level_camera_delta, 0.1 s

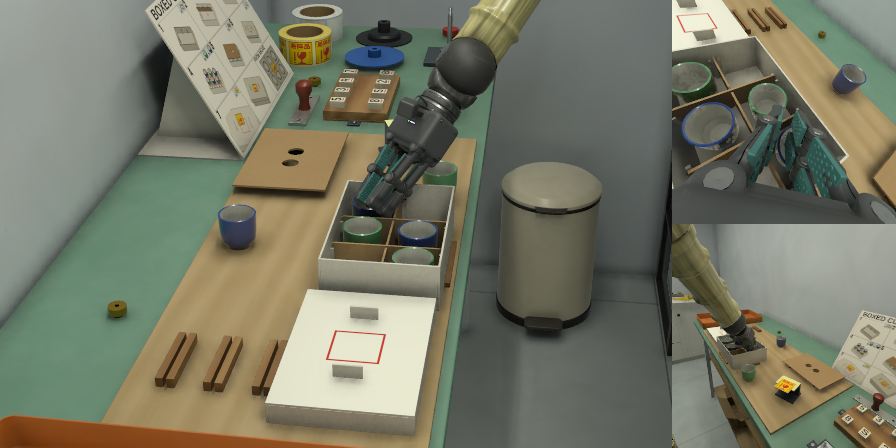R 42 733 1445, -58 69 -43, -58 3 82, 15. Base. Camera 1614, -1 47 88, 100 3 0

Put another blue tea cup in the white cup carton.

R500499501500500500506 B500500500
